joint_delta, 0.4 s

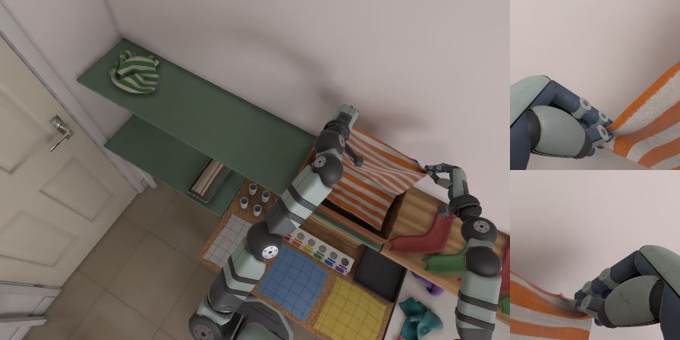R joints 129 27 69 55 25 -21 -28, 705 -114 716, 37 67 -64, 87 -1 49, 0, tips 13 37 104, 18 42 105, 3 39 105, -10 38 102. L joints 135 0 53 23 54 -22 -53, 710 152 735, 48 0 -87, -87 -1 -48, 0, tips 12 -39 103, 19 -42 105, 3 -37 104, -11 -38 102. Torso joints 838. Base. Camera 138 175 1431, 39 16 -91, 50 -86 6

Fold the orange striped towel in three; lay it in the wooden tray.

R523507491531570465541500t504529483i496479489m501492494 L508470399478536354524500t504474485i496521489m502507496r500499500 B500500500
